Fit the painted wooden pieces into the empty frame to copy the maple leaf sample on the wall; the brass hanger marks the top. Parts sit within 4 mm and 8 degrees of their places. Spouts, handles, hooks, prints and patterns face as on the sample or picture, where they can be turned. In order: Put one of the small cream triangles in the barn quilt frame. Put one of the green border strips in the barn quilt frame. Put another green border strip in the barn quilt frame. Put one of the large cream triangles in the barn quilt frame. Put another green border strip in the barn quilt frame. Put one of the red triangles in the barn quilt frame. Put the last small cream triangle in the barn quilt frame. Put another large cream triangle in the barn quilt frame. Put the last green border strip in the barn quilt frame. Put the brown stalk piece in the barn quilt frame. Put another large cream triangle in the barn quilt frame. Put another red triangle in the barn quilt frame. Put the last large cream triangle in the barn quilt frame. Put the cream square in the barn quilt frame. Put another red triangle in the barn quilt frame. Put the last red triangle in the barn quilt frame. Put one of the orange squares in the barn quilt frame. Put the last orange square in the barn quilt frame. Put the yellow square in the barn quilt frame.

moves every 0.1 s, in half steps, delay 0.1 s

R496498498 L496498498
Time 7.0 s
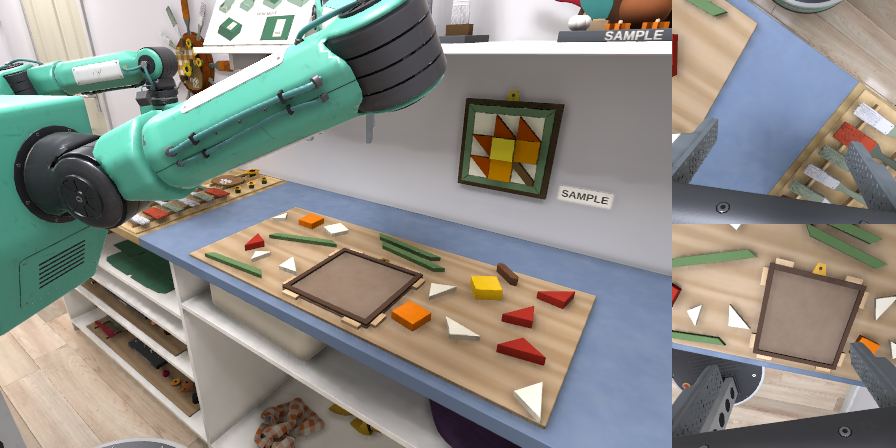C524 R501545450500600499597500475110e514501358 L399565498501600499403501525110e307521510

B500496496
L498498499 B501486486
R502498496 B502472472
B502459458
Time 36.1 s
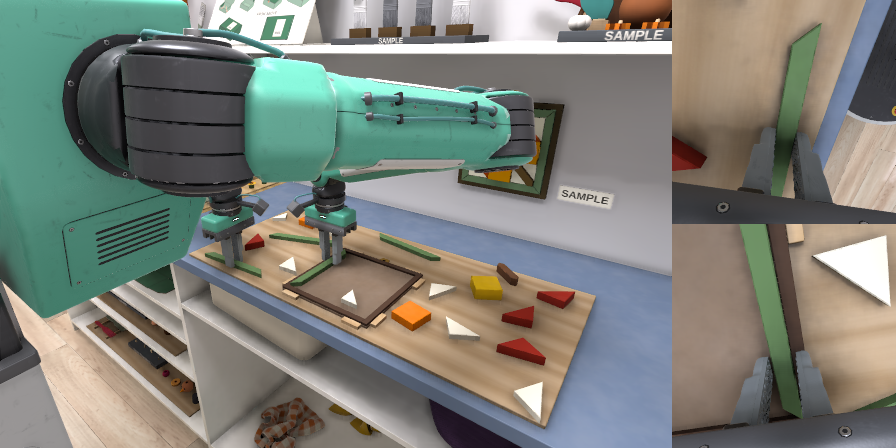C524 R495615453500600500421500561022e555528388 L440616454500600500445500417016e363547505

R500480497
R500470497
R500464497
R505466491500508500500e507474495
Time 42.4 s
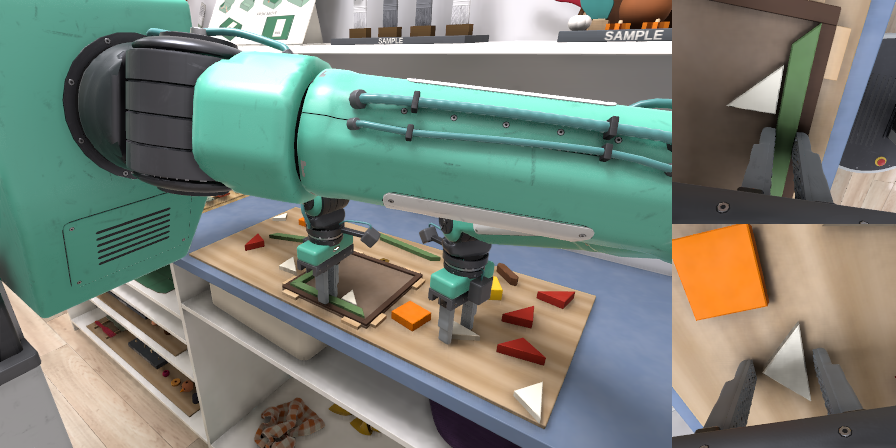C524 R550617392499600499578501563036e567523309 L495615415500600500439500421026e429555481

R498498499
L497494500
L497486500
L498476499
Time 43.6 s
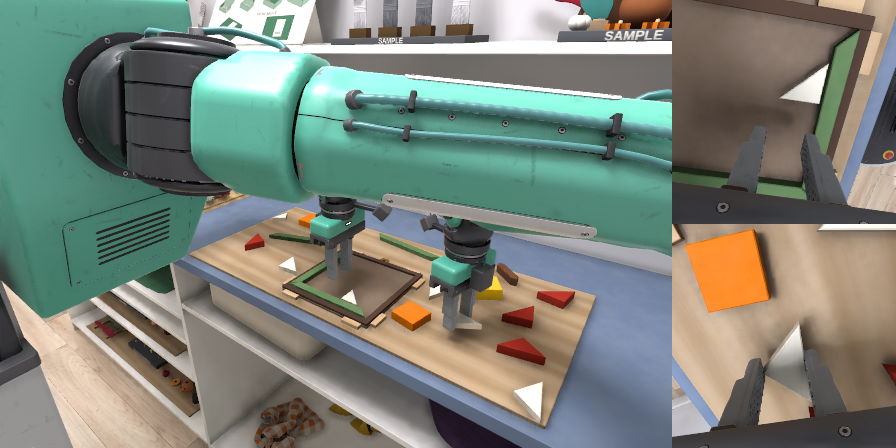C524 R550609392499600499578501563035e566520306 L504606428500600500437500423031e430547485

R465486521500510500500e509496530 L554498579498504499500
R448494533500514500500 L553498581498504499500
R435496543500518500500 L555496582501506498500
R424498547500518500500 L555498582501506498500
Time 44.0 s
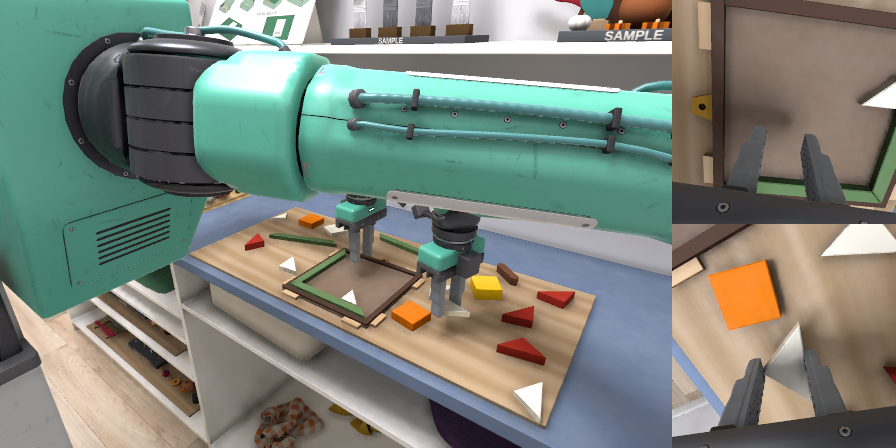C524 R543607397499600500583501556035e569521314 L515606445500600499434499425031e432543485

R420498549500518500500 L554500579
R423498549500518500500 L553504578501504498500
R422498550500518500500e504516591 L554508579501506498500
R422500550502518501500 L551512574498506499500
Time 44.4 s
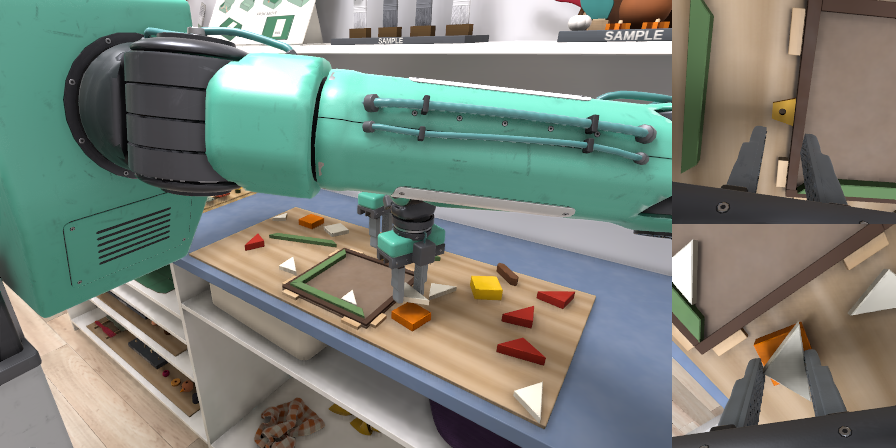C524 R529607405499600499589501546035e570524327 L526607459500600500432500427031e436541482

R422498550502518501500 L544516566500506500500
R423500549500518500500 L534516550501504498500
R423500549500516500500 L524512534501504498500
R423504549500516500500e482524590 L511508519
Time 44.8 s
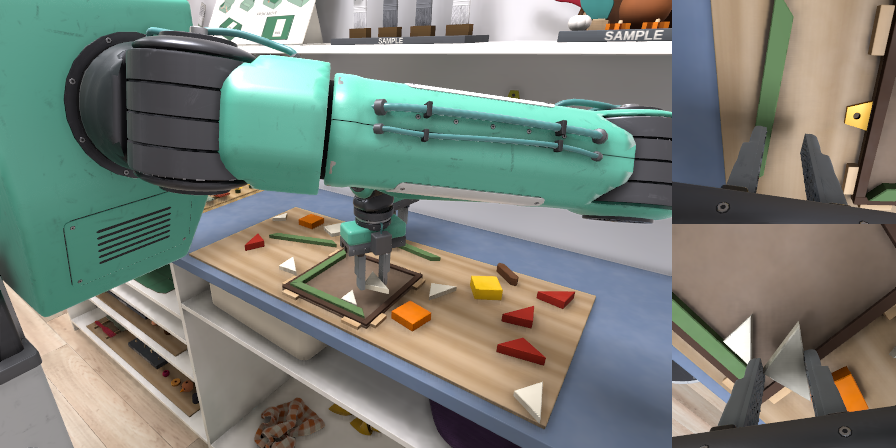C524 R512607417499600499595501532035e569530350 L536611474500600499429499430031e445540474

R423508549500518500500e477524589 L502502507
R428512545500518500500e472528583
R436514541502518501500e472526570 L497498500
R449514531502516501500
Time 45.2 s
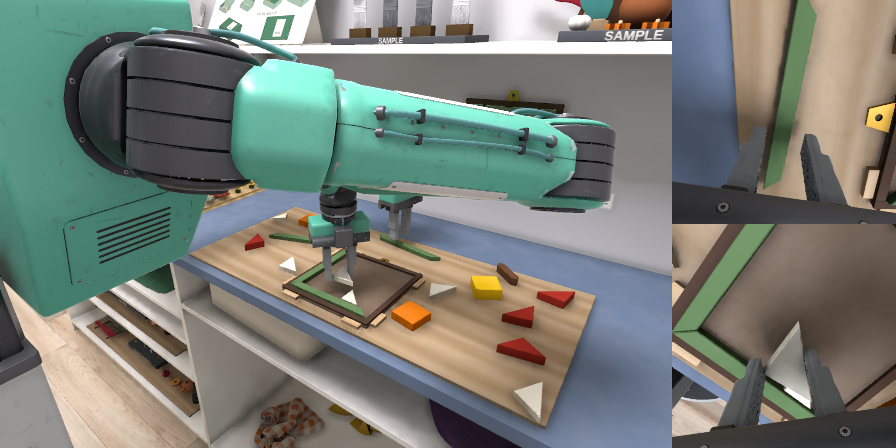C524 R497609427499600499598501520035e563535368 L538612476500600499428500431031e445540473

R465512521500512500500
R478508511
hold
R494500501
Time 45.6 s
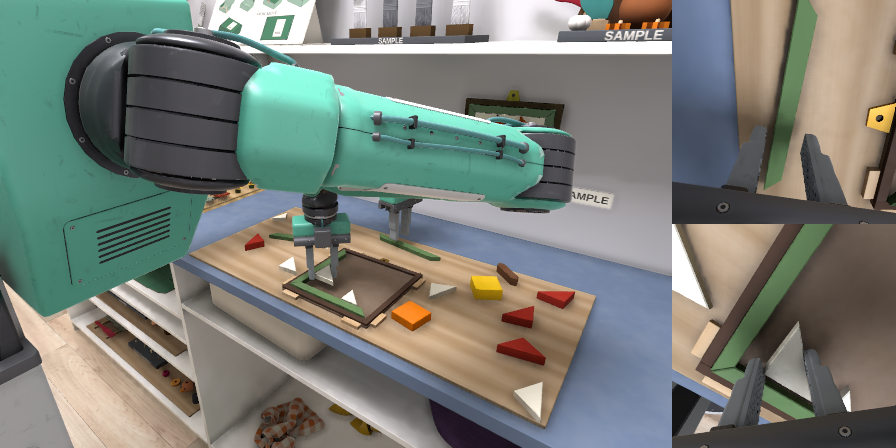C524 R491612431499600499599501513035e561537373 L538612476500600500428500431031e446540473

hold
R497498500501502498500
hold
R498498499500500500500
hold
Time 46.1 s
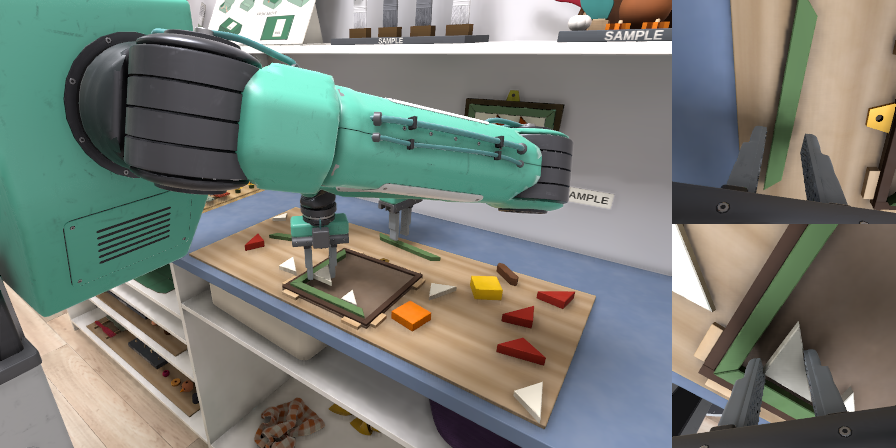C524 R490612431499600500599501512035e560538373 L538612476500600500428500431031e446540473

hold
R498502499 L497502500
R497506498 L497508500
R497512498 L497516500
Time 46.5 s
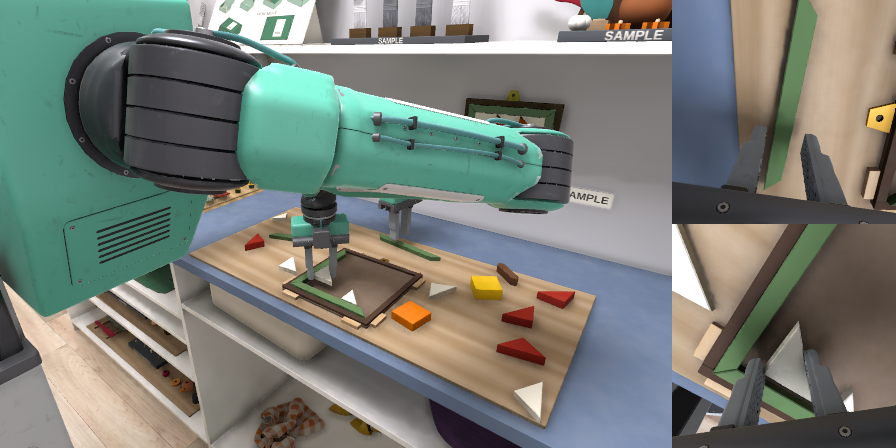C524 R490612431499600500599501513035e560538373 L538612476500600500428500431031e446540472

R498516499 L497518500
R500516500 L496516499
R500510500 L497510498
R497504500 L497506498
